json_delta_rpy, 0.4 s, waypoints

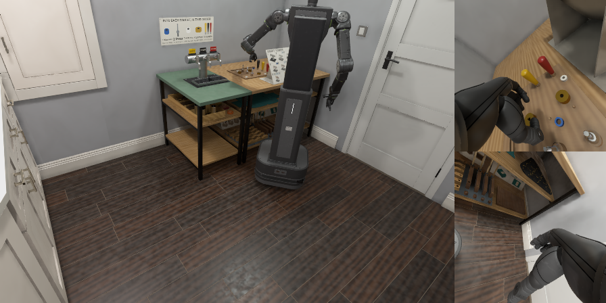R 164 -301 661, -7 -18 -98, 99 13 -10, 81, tips 13 -10 103, 18 89 104, 3 90 105, -11 90 102, -24 88 86. L 496 420 878, 2 -1 -100, -87 50 -3, 19, tips 13 -18 90, 14 -61 91, 5 -37 62, -9 -33 55, -18 -33 50. Base. Camera -2036 72 1515, 82 18 -55, 24 -97 5

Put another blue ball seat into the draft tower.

{"right": {"position": {"x": -0.7, "y": 0.0, "z": 0.2}, "rotation": {"roll": 0.0, "pitch": -0.1, "yaw": 0.0}, "thumb": {"thumb_x": -0.1, "thumb_y": 0.1, "thumb_z": 0.0}, "index": {"index_x": 0.1, "index_y": -0.1, "index_z": 0.0}, "middle": {"middle_x": -0.1, "middle_y": -0.1, "middle_z": 0.0}, "ring": {"ring_x": -0.1, "ring_y": -0.1, "ring_z": 0.0}, "little": {"little_x": 0.0, "little_y": -0.1, "little_z": 0.0}}, "left": {"position": {"x": 0.7, "y": -4.6, "z": -108.8}, "rotation": {"roll": 0.3, "pitch": -0.3, "yaw": 0.0}, "grip": 0.24, "thumb": {"thumb_x": 0.0, "thumb_y": 0.1, "thumb_z": 0.0}, "index": {"index_x": 0.1, "index_y": -0.5, "index_z": 0.1}, "middle": {"middle_x": 0.0, "middle_y": -0.1, "middle_z": -0.6}, "little": {"little_x": 0.4, "little_y": -0.5, "little_z": -0.3}}}
